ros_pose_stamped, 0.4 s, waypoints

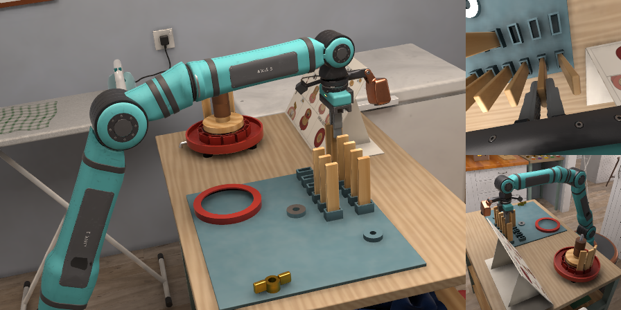R 844 179 150, 0 0 -100, -10 100 0, 10. Base. Camera 486 -1265 820, 5 90 -43, 99 -11 -11
pose: {position: {x: 0.8438, y: 0.1789, z: 0.1504}, orientation: {x: 0.049, y: -0.999, z: 0.000, w: 0.000}}
gripper: {position: 0.0101}
base: {forward: 0.0000, left: 0.0000, turn_left: 0.000}

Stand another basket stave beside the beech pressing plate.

pose: {position: {x: 0.7998, y: 0.2008, z: 0.1980}, orientation: {x: 0.092, y: -0.996, z: 0.000, w: 0.001}}
gripper: {position: 0.0002}
base: {forward: 0.0000, left: -0.0001, turn_left: 0.000}
